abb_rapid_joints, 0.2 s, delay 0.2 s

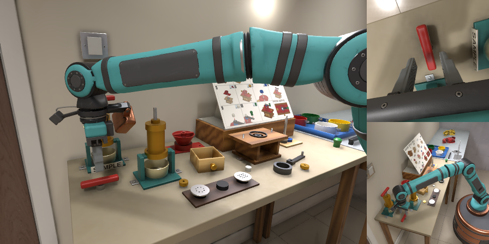R joints -68 28 70 0 81 137, 395 810 77, 0 0 -100, 94 35 0, 40. Camera -158 638 344, 96 -10 -27, -10 -99 1
MoveAbsJ [-67.6,28.4,70.0,-0.1,81.4,137.2], vmax, fine, tool0;
g_MoveTo 40.3;

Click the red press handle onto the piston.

MoveAbsJ [-67.7,28.4,70.9,-0.1,80.3,137.0], vmax, fine, tool0;
